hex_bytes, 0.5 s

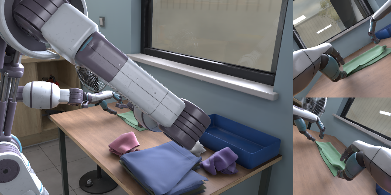R -7 564 1336, 3 93 37, 26 -36 89, 38, tips 22 29 153, 30 87 154, 6 87 154. L -155 568 1509, 58 77 27, -67 64 -38, 25, tips 21 -35 153, 30 -81 154, 6 -81 154. Base. Camera 619, 1 31 95, 100 -2 0

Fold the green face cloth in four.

8077E8797800800800AF68008008008008008008008008007E884C788800800800C95800800800800800800800800800800800800
